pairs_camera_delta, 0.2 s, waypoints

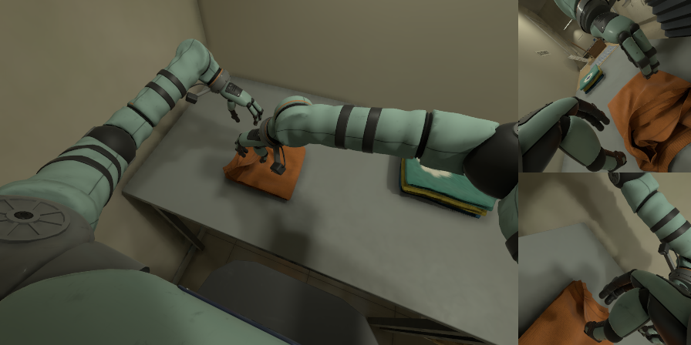R -16 -42 595, 6 43 90, -90 -37 24, 38, tips 13 15 104, 18 65 105, 3 65 105. L -37 -152 667, 17 55 82, -95 -15 29, 43, tips 13 -11 104, 18 -67 105, 3 -67 105. Base. Head 22 53. Camera 588, -3 -53 -85

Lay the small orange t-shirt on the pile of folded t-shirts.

R: position x=+22 y=+1 z=+0 rotation rx=+2.4 ry=+0.6 rz=-1.0 grip=-2 thumb thumb_x=+0 thumb_y=-1 thumb_z=+0 index index_x=+0 index_y=-2 index_z=+0 middle middle_x=+0 middle_y=-1 middle_z=+0 | L: position x=-1 y=+1 z=-2 rotation rx=-0.1 ry=-1.2 rz=-1.0 grip=+2 thumb thumb_x=+0 thumb_y=+1 thumb_z=+0 index index_x=+0 index_y=+0 index_z=+0 | base forward=+0 left=+0 turn_left=+0.0
